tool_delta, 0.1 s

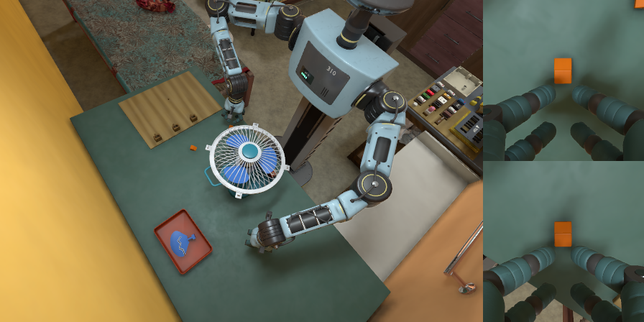R 61 906 663, 0 100 0, -97 0 24, 11, tips 18 -14 131, 19 14 131, -19 14 131, -19 -14 131. L 165 907 108, 0 100 0, 97 0 -26, 12, tips 18 15 131, 19 -14 131, -19 -14 131, -19 14 131. Base. Camera 971, 10 89 43, 99 -11 0

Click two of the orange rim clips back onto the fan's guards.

R497500520500500500501t500500500i500501500m500500499r500500500 L500499520501500499501t500501500i500500500m500500501r500500500 B500500500
